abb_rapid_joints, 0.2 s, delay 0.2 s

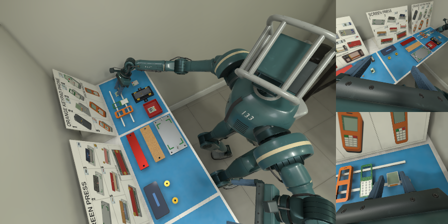R joints 52 40 -18 48 -120 63 -33, 669 -473 36, 63 17 -76, 26 -97 0, 43. L joints -23 69 86 141 -67 93 11, 280 321 332, 71 -34 -62, -49 -87 -8, 110. Torso joints 329. Base. Camera 430 344 988, -4 -51 -86, -97 22 -9
T_ROB_R: MoveAbsJ [51.5,39.7,-18.2,48.3,-119.9,63.2,-32.8], vmax, fine, tool0;
T_ROB_R: g_MoveTo 43.0;
T_ROB_L: MoveAbsJ [-22.8,69.1,86.1,140.8,-66.5,92.6,10.8], vmax, fine, tool0;
T_ROB_L: g_MoveTo 110.0;
Set_torso [329.3];
Set_base [0.0,0.0,0.0];

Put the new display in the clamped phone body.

T_ROB_R: MoveAbsJ [52.1,38.4,-18.8,45.1,-120.0,61.4,-34.5], vmax, fine, tool0;
Set_base [0.0,-0.2,0.0];
